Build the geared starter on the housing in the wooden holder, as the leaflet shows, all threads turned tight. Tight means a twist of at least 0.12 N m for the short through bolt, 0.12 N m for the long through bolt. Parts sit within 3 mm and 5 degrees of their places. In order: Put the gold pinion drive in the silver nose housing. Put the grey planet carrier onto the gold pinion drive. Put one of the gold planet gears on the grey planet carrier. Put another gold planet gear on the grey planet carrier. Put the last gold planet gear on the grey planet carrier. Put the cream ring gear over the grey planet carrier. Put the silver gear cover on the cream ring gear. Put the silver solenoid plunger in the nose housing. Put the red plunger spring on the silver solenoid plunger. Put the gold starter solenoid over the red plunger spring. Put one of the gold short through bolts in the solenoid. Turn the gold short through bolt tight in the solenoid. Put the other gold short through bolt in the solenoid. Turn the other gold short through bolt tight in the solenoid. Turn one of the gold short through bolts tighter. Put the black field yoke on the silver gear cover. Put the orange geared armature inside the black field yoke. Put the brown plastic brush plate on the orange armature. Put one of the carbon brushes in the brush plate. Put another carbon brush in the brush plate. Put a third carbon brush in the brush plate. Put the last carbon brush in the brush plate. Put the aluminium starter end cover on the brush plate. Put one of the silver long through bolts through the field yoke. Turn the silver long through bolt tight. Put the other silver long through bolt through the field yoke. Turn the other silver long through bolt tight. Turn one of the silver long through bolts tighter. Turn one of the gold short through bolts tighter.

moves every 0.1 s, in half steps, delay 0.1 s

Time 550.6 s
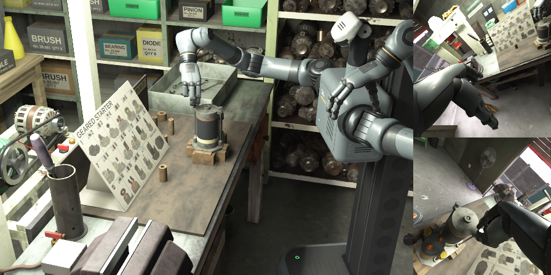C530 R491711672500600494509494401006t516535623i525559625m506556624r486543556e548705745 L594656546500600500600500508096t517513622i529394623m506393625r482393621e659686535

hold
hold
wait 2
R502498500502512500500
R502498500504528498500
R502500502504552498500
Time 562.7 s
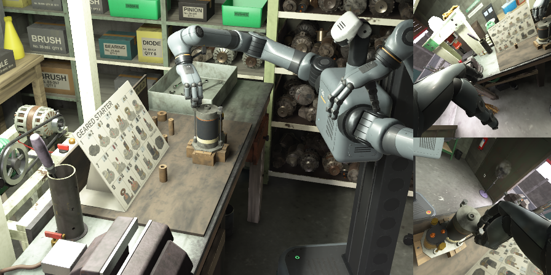C530 R490712672501600496537496407019t517529624i525564625m506564625r487540566e550684744 L594656546500600500600500508096t517513622i529394623m506393625r482393621e659686535

hold
hold
R500498502500500500500
hold
hold
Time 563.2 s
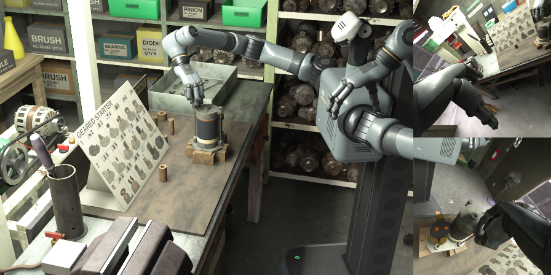C530 R490712672502600497548496413019t517529624i525564625m506564625r487540566e546685738 L594656546500600500600500508096t517513622i529394623m506393625r482393621e659686535

hold
Rt500507500i499494500m500495500
R500502500
Ri499493500m500495500
R500500500500502500500t500506500i500498500m500499500
R500500500500512500500t500504499i500496499m500499499
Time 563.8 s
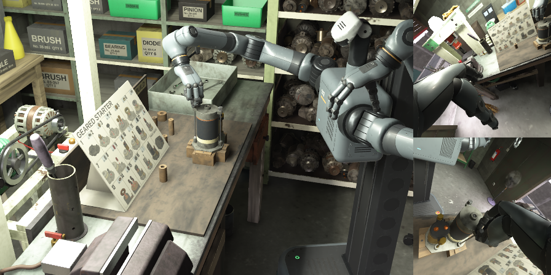C530 R490712672503600497548496412009t517535624i525560626m506560625r487540566e546685738 L594656546500600500600500508096t517513622i529394623m506393625r482393621e659685535

R500500500500528500500t501509497i500495498m500496498r500500499e517492529
R502500500500558500500t502513495i499492497m500494497r500500497
R502500500500586500500t502514495i499492497
R502498500500600502500i499492497r500500497e565472576
R502498498500602502500r500500497
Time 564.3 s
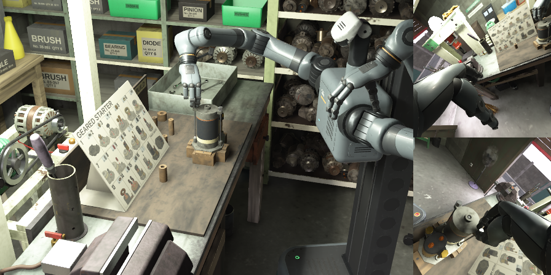C530 R491712672501600497500497400006t517537624i525559625m506558624r487540564e553683749 L594656546500600500600500508096t517513622i529394623m506393625r482393621e659686535

R502500498498600500500i499491497
R500500498498600500500r500500497
R500498496498598502500
R500498496498598502500m500496499r500501497
R498500496498600500500e488478479
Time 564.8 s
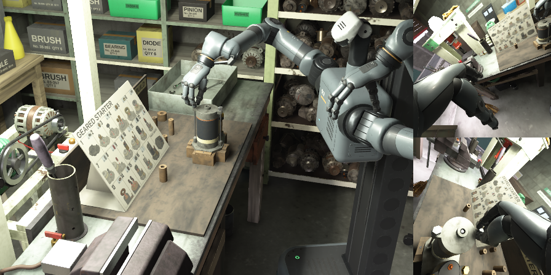C530 R491712671497600499420497440006t517537624i525559625m506558624r487540560e566675759 L594656546500600500600500508096t517513622i529394623m506393625r482393621e659685535

R498500496500602500500
R498498496500602500500r500501499
R496500496500604500500
R496500496500604500500e450476416
R496500496500602500500i499493497r500501499
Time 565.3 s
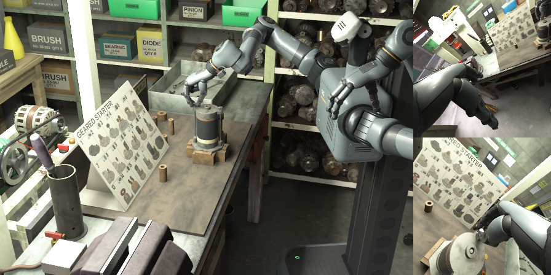C530 R491712671496600501404496529006t516537624i525558625m506558624r487542557e558670748 L594656546500600500600500508096t517513622i529394623m506393625r482393621e659685535

R496500498500584500500e466482421
R496500498502558500500e484474439
R498500498502532500500
R498500500500514498500
hold
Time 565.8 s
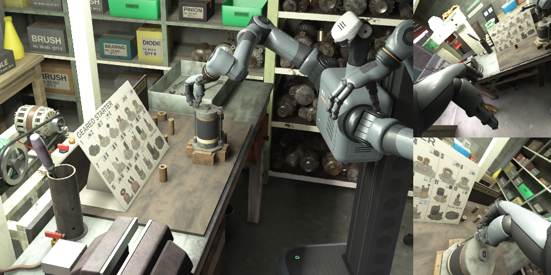C530 R490712670496600505434494575006t516537624i524558624m506558624r486543557e551664731 L594656546500600500600500508096t517513622i529394623m506393625r482393621e659685535

hold
Rt502508497i500496499m500498499
Rt500501500i500499500m500499500
Rt500499500i500501500m500501500
Rt500499500i500502500m500502500
Rt500499500i500502500m500503500
Rt500498500i500503500m500503500
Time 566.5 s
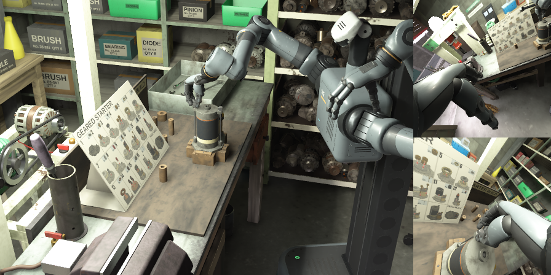C530 R490712671497600504435495576010t515534624i525560625m506560624r486543557e551664731 L594656546500600500600500508096t517513622i529394623m506393625r482393621e659685535

Rt501494500i501505500m500506500r500499503
Rr500498506
Rt501497499i500502500m500503500r500498507
Rm500499500r500499506
Rm500499500r500500504
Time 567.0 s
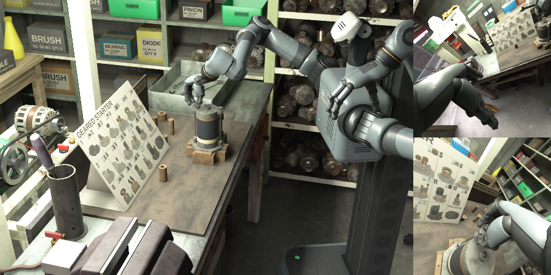C530 R490712670498600504435495576020t516529623i525564625m506566624r487540563e550664731 L594656546500600500600500508096t517513622i529394623m506393625r482393621e659686535

Rr500500503
R500500500500494500500
R500498500500484500500
R502498502500464500500e517496533
R502500502500434500500
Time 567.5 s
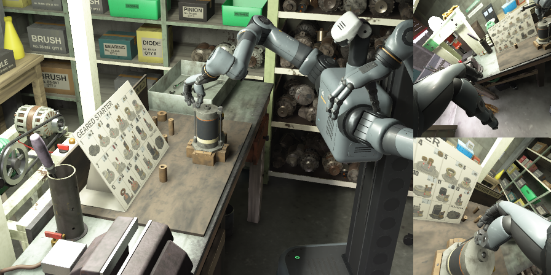C530 R490712670497600504428495570019t517529623i525564624m506565624r487540566e551664732 L594656546500600500600500508096t517513622i529394623m506393625r482393621e659686535

R504500504500408500500
R503500506498398500500e549520590
R503498506498398500500
R502498504500398500500
R502500502500398500500
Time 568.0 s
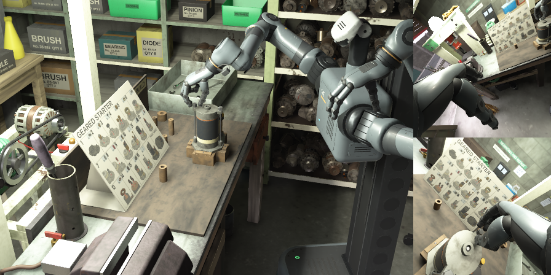C530 R491712671496600501400496492019t517529623i525564624m506565624r487540567e561668751 L594656546500600500600500508096t517513622i529394623m506393625r482393621e659685535

R500500504498398500500
R499500506498402500500e514514519
R496500504498404500500e490524503
R496498502498406498500
R496500500500402498500
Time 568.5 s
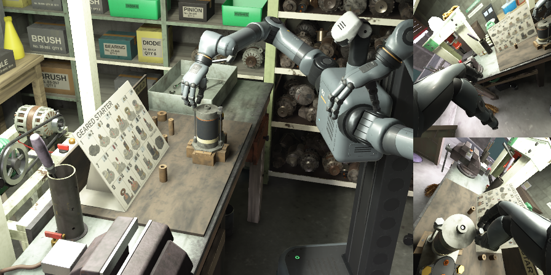C530 R491712672497600497445496416019t517529623i525564624m506565624r487540567e566674759 L594655546500600500600500508096t517513622i529394623m506393625r482393621e659685535

R496500500500398498500
R498500500500396498500
R498500500500400498500
R498502500500420500500
R500502500502446498500
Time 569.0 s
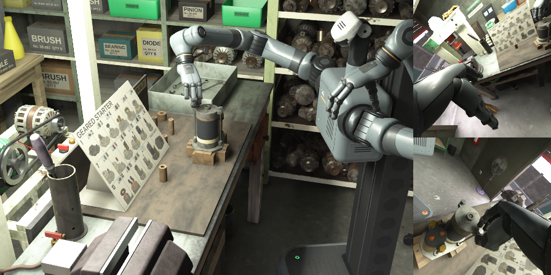C530 R490712672501600496532496405019t517529623i525564624m506565624r487540567e551683746 L594656546500600500600500508096t517513622i529394623m506393625r482393621e659685535

R502500500502474498500
R502498500500492500500
hold
hold
hold
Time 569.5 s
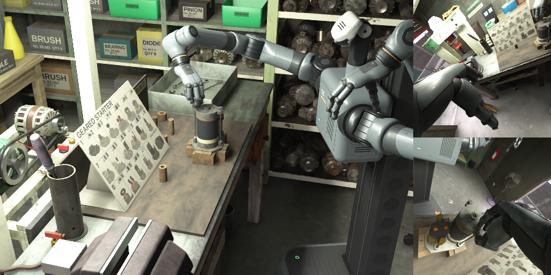C530 R490712672502600496548496412019t517529623i525564624m506565624r487540567e547684739 L594656546500600500600500508096t517513622i529394623m506393625r482393621e659685535

hold
R500502502502500500500t500503500i500496500m500496500
hold
Ri500495500m500496500
R500500500500502500500t500503500m500496500
R500500500500512500500t500503501i500501500m500495500e507492511
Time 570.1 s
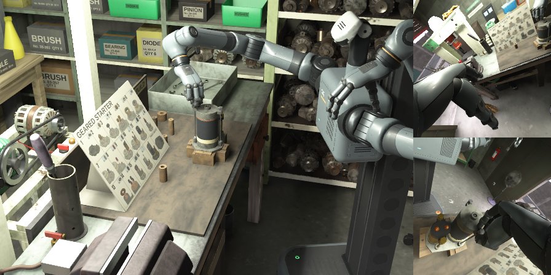C530 R490712672502600497548496412013t517532623i525561625m506561624r487540567e547684739 L594656546500600500600500508096t517513622i529394623m506393625r482393621e659685535

R500500500500528500500i500501500m500495500
R502498500500558500500t500503500m500501500
R502498502498586500500t500502499i500498499m500499499
R504498502498600502500t501507498i500495499m500497498r500500499e568472578
R506500499498602502500t502510496i499493498m500493497r500500497
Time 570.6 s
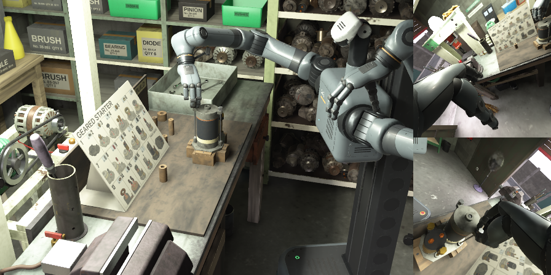C530 R490712672501600497509497400010t516534624i525561625m506559625r487540567e554682749 L594656546500600500600500508096t517513622i529394623m506393625r482393621e659686535

R504498498498600500500t501511496i499493498m500493497
R502500498498596500500i499493498r500500497
R502500496498596500500r500500497
R502498496500596502500t501510497r500500497
R500500496500598502500r500500497e490476479
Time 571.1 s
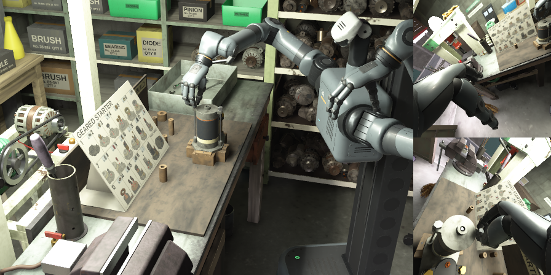C530 R491712671498600498427497432006t517537623i525559625m506557624r487540563e566674759 L594656546500600500600500508096t517513622i529394623m506393625r482393621e659686535

R499500494500602500500r500500497
R497498494500604500500
R497500494500604500500r500501498
R498500496500604500500e450474418
R496500496500602500500
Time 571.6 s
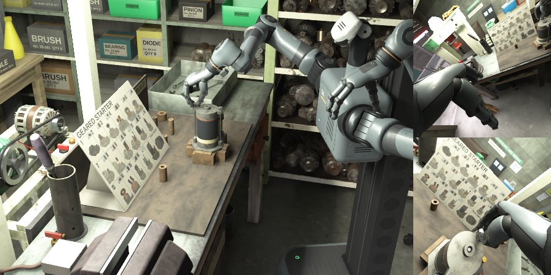C530 R491712671496600501402496518006t516536623i525558624m506557624r487541558e558669749 L594655546500600500600500508096t517513622i529394623m506393625r482393621e659686535

R496500496502584500500m500495498r500501499e464482419
R498500496502560500500e484474435
R498500498502536500500
hold
hold
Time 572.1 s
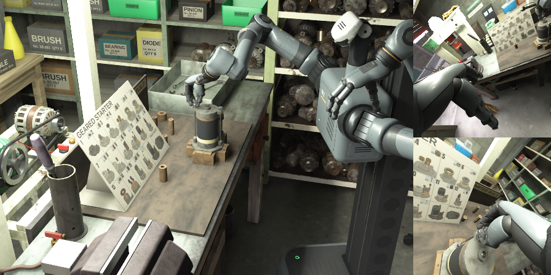C530 R490712671497600504434495575006t515536623i525558624m506557624r487542557e551663731 L594656546500600500600500508096t517513622i529394623m506393625r482393621e659686535

hold
Rt502507498i500497499m500497499
Rt500502500i500499500m500499500
Rt500499500i500501500m500501500
Rt500499500i500501500m500502500
Rt500498500i500502500m500502500
Rt500498500i500503500m500503500
Rt500496500i500504500m500504500
